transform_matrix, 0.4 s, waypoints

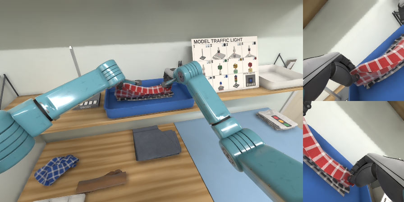R 694 -232 1239, 41 0 -91, 91 0 41, 2, tips 16 40 124, 21 56 125, 4 56 125. L 686 2 1262, 41 0 -91, -91 0 -41, 1, tips 17 -40 123, 21 -56 124, 4 -56 124. Base. Head -13 34. Camera 109 -19 1564, 80 -18 -57, -22 -98 0
right matrix: 0.000 0.914 0.405 0.694 1.000 0.000 0.000 -0.232 0.000 0.405 -0.914 1.239; gripper: 0.002; thumb: 0.016 0.040 0.124; index: 0.021 0.056 0.125; middle: 0.004 0.056 0.125
left matrix: 0.001 -0.912 0.409 0.686 -1.000 -0.001 0.001 0.002 -0.001 -0.409 -0.912 1.262; gripper: 0.001; thumb: 0.017 -0.040 0.123; index: 0.021 -0.056 0.124; middle: 0.004 -0.056 0.124
base: 0.000 0.000 0.000
head: -0.221 0.602

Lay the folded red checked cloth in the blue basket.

right matrix: 0.000 0.924 0.382 0.701 1.000 0.000 0.000 -0.233 0.000 0.382 -0.924 1.228; gripper: 0.000; thumb: 0.017 0.055 0.117; index: 0.020 0.045 0.121; middle: 0.004 0.051 0.123
left matrix: -0.003 -0.918 0.397 0.697 -1.000 0.004 0.003 0.002 -0.004 -0.397 -0.918 1.248; gripper: 0.000; thumb: 0.017 -0.053 0.118; index: 0.020 -0.047 0.120; middle: 0.004 -0.053 0.123
head: -0.220 0.604
